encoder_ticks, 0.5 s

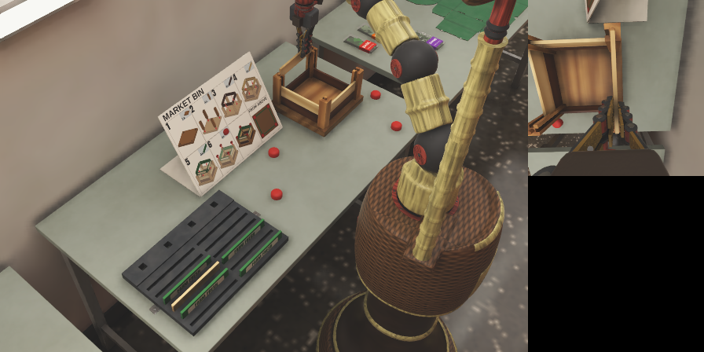R joints 36 47 17 53 -2 62 -116, 661 -465 998, -1 -4 -100, 99 -15 0, 7. Torso joints 290. Base. Camera -118 1140 2306, 34 -57 -75, -86 -50 0
2456,2587,2242,2648,2025,2748,727,7,290,0,0,2048

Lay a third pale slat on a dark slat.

2463,2626,2246,2630,2044,2735,710,0,290,0,0,2048
